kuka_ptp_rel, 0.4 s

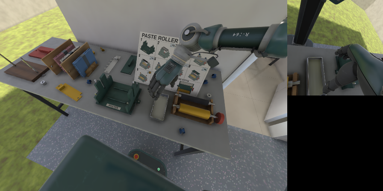R joints 116 16 -119 93 -26 72 79, 401 60 172, -1 0 -100, -90 44 0, 95, tips 15 -8 124, 21 102 125, 4 102 125, -12 102 122, -28 102 104. Torso joints 637. Base. Head 25 57. Camera 116 29 547, 50 23 -84, 43 -90 0

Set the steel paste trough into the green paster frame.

PTP_REL {A1 2.38, A2 5.29, A3 -9.42, A4 12.53, A5 -0.61, A6 -29.74, A7 21.70}
GRIP(95.0)
SET_little({little_x 0.0, little_y -1.5, little_z 0.5})
